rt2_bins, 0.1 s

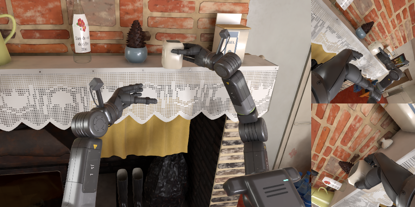R 480 -380 1741, 93 38 0, 38 -93 0, 72, tips 16 4 125, 21 92 126, 4 91 125, -13 92 121, -27 91 109. L 422 -112 1654, -50 -87 -1, -87 50 0, 96, tips 15 12 123, 21 -106 124, 4 -106 125, -13 -107 122, -28 -104 102. Camera -13 452 1968, 52 -74 -44, -81 -59 4

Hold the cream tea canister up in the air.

0 118 142 122 127 128 142 102 128 128 128 128 128 128 128 128 128 128 128 128 128 128 128 127 127 128 128 128 128 0 128 128 128 128 128 128 128 128 128 128 128 128 128 128 128
